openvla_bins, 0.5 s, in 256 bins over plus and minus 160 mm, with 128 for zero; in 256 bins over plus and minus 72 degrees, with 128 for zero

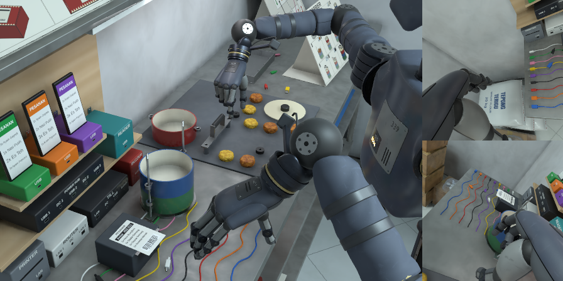R 73 -88 1453, 8 90 42, -48 40 -78, 40, tips 15 9 124, 15 85 125, 6 44 75, -10 40 66, -21 39 59. L 38 161 831, -2 83 56, 100 -3 8, 96, tips 15 12 123, 21 -106 124, 4 -106 125, -13 -107 122, -28 -104 102. Base. Camera 973, 2 -83 -56

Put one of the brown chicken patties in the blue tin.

152 177 192 132 114 108 105 128 128 128 128 128 128 128 128 128 128 128 128 128 128 128 128 128 128 128 128 128 255 128 128 128 128 128 128 128 128 128 128 128 128 128 128 128 128 128 128
